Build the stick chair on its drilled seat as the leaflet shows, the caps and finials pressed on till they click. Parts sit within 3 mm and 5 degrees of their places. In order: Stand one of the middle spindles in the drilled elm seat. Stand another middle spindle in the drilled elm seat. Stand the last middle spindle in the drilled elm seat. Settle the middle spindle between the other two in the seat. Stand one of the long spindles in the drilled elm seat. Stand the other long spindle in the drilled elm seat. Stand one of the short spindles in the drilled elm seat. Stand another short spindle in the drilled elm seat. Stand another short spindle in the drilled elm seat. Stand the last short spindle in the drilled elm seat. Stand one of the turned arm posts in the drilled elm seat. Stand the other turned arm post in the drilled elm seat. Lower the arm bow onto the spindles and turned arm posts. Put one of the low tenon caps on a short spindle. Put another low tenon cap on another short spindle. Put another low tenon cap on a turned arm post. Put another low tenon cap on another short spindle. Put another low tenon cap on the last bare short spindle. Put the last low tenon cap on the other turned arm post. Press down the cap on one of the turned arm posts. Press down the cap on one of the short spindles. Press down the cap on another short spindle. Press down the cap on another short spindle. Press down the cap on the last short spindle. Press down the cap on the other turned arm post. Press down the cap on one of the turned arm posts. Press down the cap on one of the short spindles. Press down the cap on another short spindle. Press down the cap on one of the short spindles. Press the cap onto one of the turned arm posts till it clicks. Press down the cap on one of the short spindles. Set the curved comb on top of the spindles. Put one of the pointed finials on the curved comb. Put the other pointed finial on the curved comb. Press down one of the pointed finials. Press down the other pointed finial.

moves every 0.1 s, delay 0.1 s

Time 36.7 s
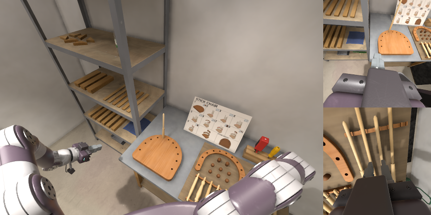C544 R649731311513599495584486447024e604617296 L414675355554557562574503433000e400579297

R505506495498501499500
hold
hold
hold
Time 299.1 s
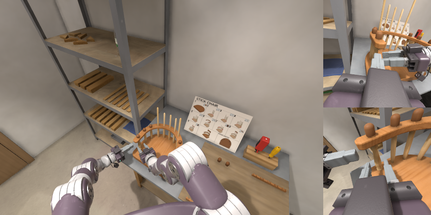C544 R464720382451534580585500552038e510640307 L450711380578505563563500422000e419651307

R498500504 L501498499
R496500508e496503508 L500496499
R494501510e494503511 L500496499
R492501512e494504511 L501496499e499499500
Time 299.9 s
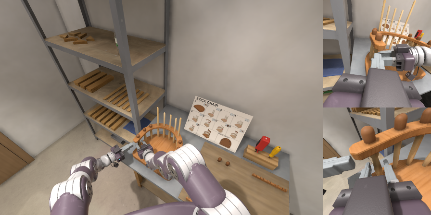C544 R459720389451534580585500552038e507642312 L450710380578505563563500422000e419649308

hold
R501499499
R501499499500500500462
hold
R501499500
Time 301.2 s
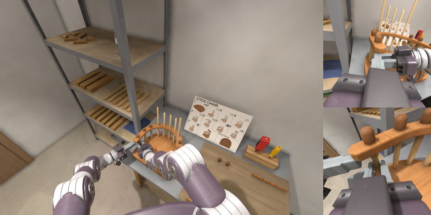C544 R459720390451534580585500552023e506642312 L454710383578505562563500422000e422650309

R501504499 L502497501
R501505499 L501496500
L501495500
L501495500
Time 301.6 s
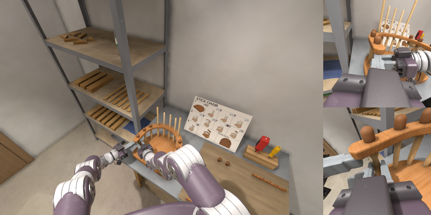C544 R459721390451533581585500552023e506643313 L454709384578505563563500422000e422650310

L500493500
L500491500
L500490500
L501496499
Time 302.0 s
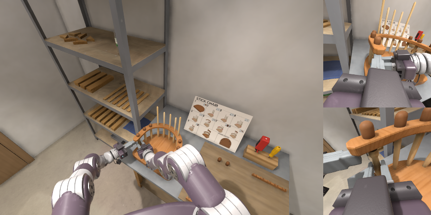C544 R459720390451533581585500552023e506643313 L454707384578505563563500422000e422647311

L500497500
hold
hold
R500505498499499499510 L500500499
R500505498499499499509 L500501499
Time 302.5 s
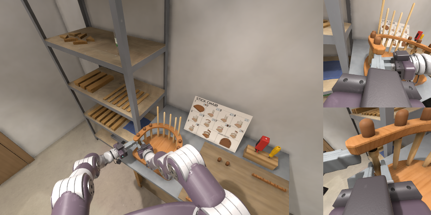C544 R459720390451533581586500552023e506643313 L454706384578505563563500422000e422646311

L500503499
R501498499 L500504498
R502498498 L501505498
R503498496 L501504498
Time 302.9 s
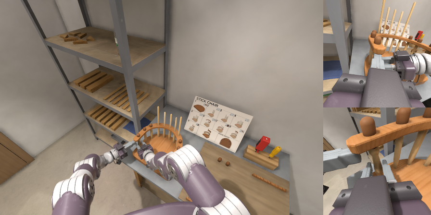C544 R459722389451534580585500553032e507643312 L454708383578505562563500422000e422648309

R506496491 L497503495
R509494485 L492502492
R513490479499500500500 L487498487
R514485477498500499500 L482493483
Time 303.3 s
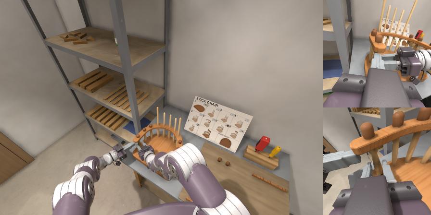C544 R461721386451534580585500553032e507640311 L453710382578505563563500422000e421650308

R510477484494500496500 L478486481
R505470492489500493500 L476480479499500501500
R502467497486500491500 L475475479496498505500
R501466500485500490500 L475471480492497509500
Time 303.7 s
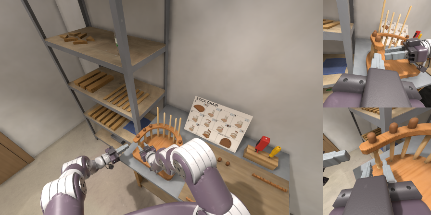C544 R466711379453545576585500553032e508623310 L443704374577506563563500423000e413640308

R499468502484500490500 L476469481490497511500
R498471504484500490500 L476469481489497512500
R496474508484500489500 L475469480489496513500
R494477511483500489500 L474469480489496513500
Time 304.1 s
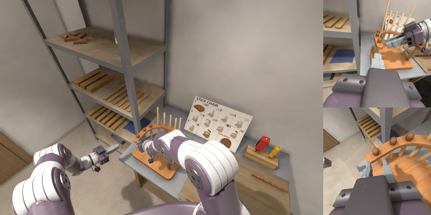C544 R465698380461567563585500553032e508601311 L431692366571526566568500427000e404612306

R491481515483500490500e496490507 L475469480488497512500e495440486
R490484518484500490500 L476470481489497512500
R490489517488500492500 L480476485491497510500
R493494513491500494500 L487483489493498507500
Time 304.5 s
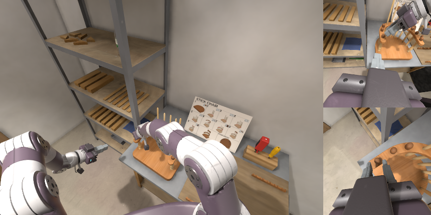C544 R461691386473586543585500553032e505598316 L419680357559549564573502432000e402587299

R497496507 L494490494496499504500
R500498501
hold
hold
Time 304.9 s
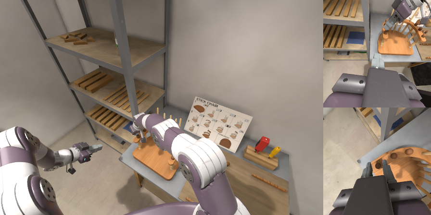C544 R459690390478591536585500553032e503600319 L415675354553557562575503433000e403579295

R500502500500500500468
R500505501
R500506501
R500505501
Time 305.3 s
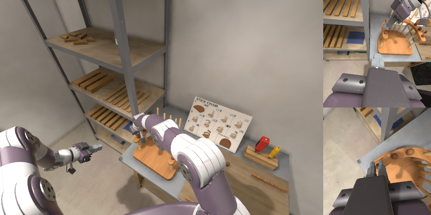C544 R459691390478591536585500553000e502601320 L415675355554557562574503433000e403579295

R501508499
R502511498
R502512498
R502512497
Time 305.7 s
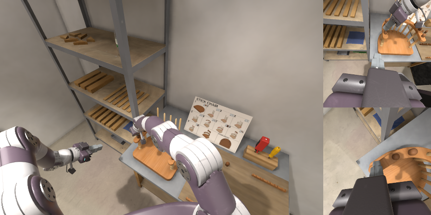C544 R458695391478591536585500553000e502604321 L415675355554557562574503433000e403579295

R503513496
R503510497
R504501500
R506492504498501499500
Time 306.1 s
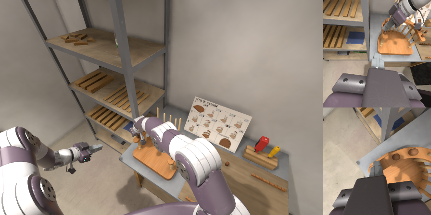C544 R458695392477590537585500553000e501605322 L415675355554557562574503433000e403580297

R512489517500504500500
R520491526500506500500
R523498526500506500500
R519503523501505501500
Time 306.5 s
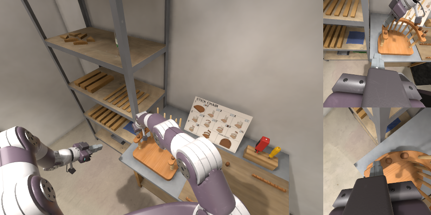C544 R464693397480591537588500548000e504605324 L415675355554557562574503433000e403579295

R512509513501503500500
R505512504
R501511499
R502514495
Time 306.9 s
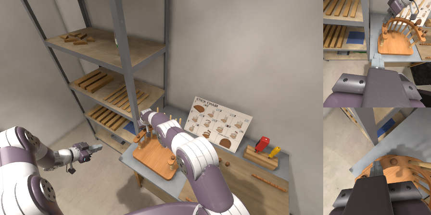C544 R468695405481590539590500544000e506610328 L415675355554557562574503433000e403579295

R502509496
R503504497
R502496499
R501488499499500500500
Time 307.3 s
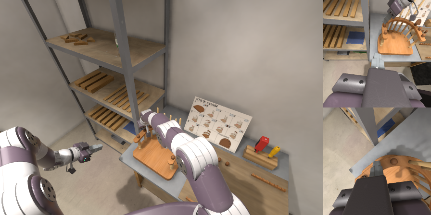C544 R468695405481590539590500544000e506610328 L415675355554557562574503433000e403580296

R500487499
hold
hold
hold
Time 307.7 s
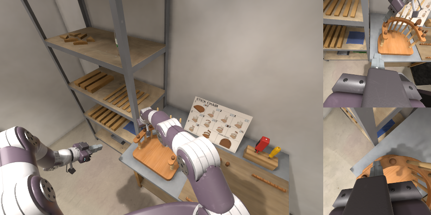C544 R468692404482591538590500544000e506607327 L415675354554557562574503433000e403579295

hold
hold
hold
hold
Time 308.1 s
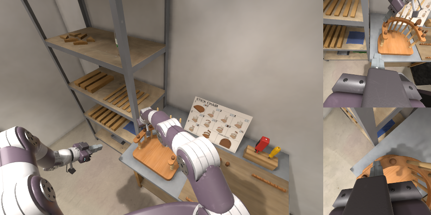C544 R468692404482591538590500544000e506607327 L415675354554557562574503433000e403579295

R502499499
hold
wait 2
R508498492500498499540
R517497484500496497540
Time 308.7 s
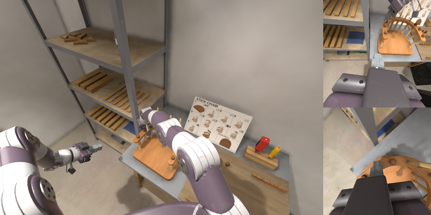C544 R469692404482591538590500544000e506607327 L415675354554557562574503433000e403579295

R528495475499494495537
R537494468498492494500
R541495464498491493500e520476482
R542496463498491493500e520477480 Le500501500
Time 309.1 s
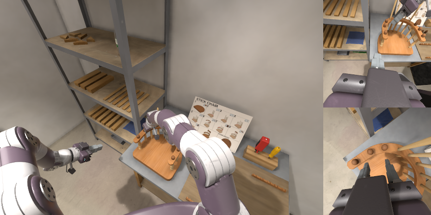C544 R481690392484592535584494554046e512596322 L415675354554557562574503433000e403579295

R543498463498492493500
R543499463497492493500
R543500462496492493500
R543500462497493493500
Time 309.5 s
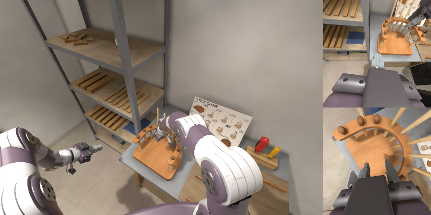C544 R499690376489594531576488564046e520587313 L415676355554557562574503433000e403580295

R543501462497494494500
R543501462496494494500
R543503462495495494500
R543504462495496495500
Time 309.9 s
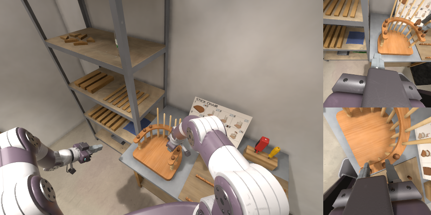C544 R517690360494596526568485572046e528579305 L415676355554557562574503433000e403580296

R543504463496497496500
R543505463496498496500
R543506462495500496500
R543506461495501496500
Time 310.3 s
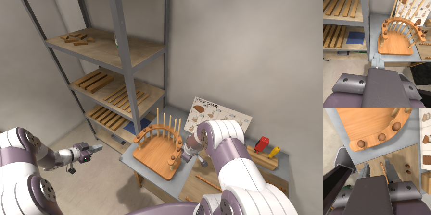C544 R533692345498598521564485575046e536575298 L415676355554557562574503433000e403580296

R543507461495503496500
R543507462495505497500
R543508462495506498500
R543509461495508499500
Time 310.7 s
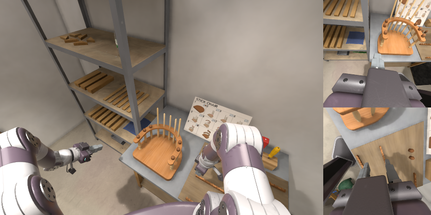C544 R553695327502599514567488573046e544574294 L415676355554557562574503433000e403580296

R544509460495510499500
R544509461495511500500
R543510460495511501500
R542511460495512500500
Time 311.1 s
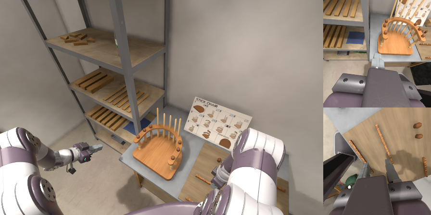C544 R570700311502600507577494563046e554576290 L415676355554557562574503433000e403580296

R541511460495512501500
R541512460496511502500
R541513461497510502500
R540513461497509502500
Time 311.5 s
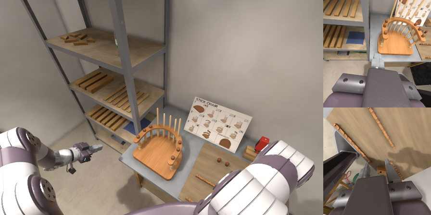C544 R585704296499600502586499551046e568580283 L415676355554557562574503433000e403580296

R539513461497508502500
R538514462497506502500
R538515463498504503500
R538516464499503503500
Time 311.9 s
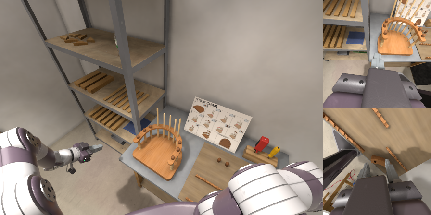C544 R603711279493600500591506540046e581588274 L415676355554557562574503433000e402580296

R538517464501501503500
R537517465504500502500
R537518467509500501500e533523468 Le500500499
R537518468513500500500
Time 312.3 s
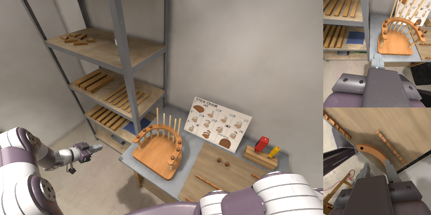C544 R620719264488599506592509539046e592599263 L415676355554557562574503433000e402580296

R533520471514500500500
R528520476514499500500
R518517485509499499500
R508512493504500499500
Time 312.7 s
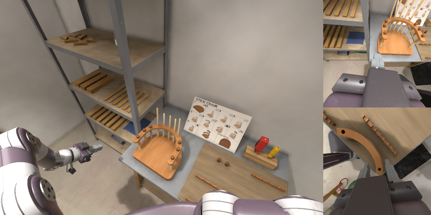C544 R633727253486595526591502541046e601615249 L415676355554557562574503433000e402580296

R502506497
hold
hold
hold
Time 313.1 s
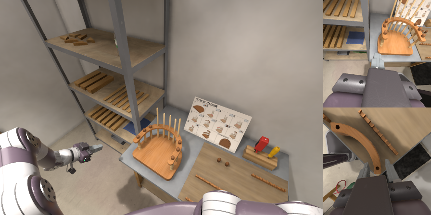C544 R634730252487595528591501541046e602620246 L415676355554557562574503433000e402580296

hold
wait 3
R498499500
hold
R499500500
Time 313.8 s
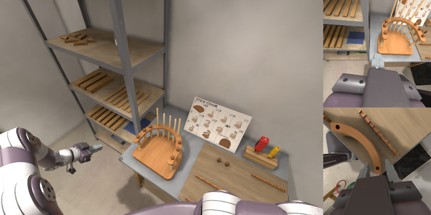C544 R634730252487595528591500541046e602620246 L415676355554557562574503433000e402580296

hold
R499504501
R498511502
R498516502
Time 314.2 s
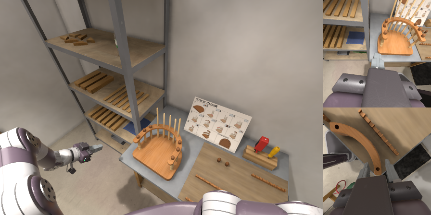C544 R634732252487595528591501541046e602621246 L415676355554557562574503433000e402580296

R498517502
R498513502
R499505501500500499500
hold
